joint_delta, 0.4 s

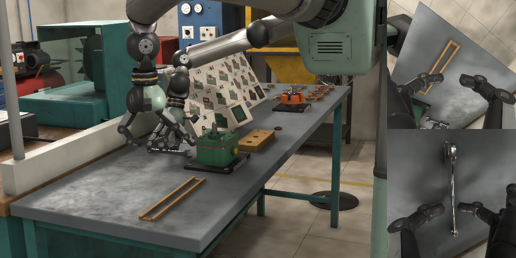R joints 68 24 -87 63 -62 3 38, 615 -78 15, 2 38 -93, 4 92 38, 19, tips 0 -20 129, 23 92 137, 0 17 130, -23 92 138. L joints 121 70 -130 123 -76 2 -12, 414 377 179, 1 0 -100, 87 49 1, 24, tips 0 22 129, 23 -102 129, 0 -20 130, -23 -101 131. Torso joints 837. Base. Camera -187 1353 511, 43 -87 -25, -90 -43 -4

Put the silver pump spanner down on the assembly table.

R558430441449426486449508t500496500i500509493m500504500r500510492 L500501500500500500499501t500500500i500501501m500500500r500497497 B500500500
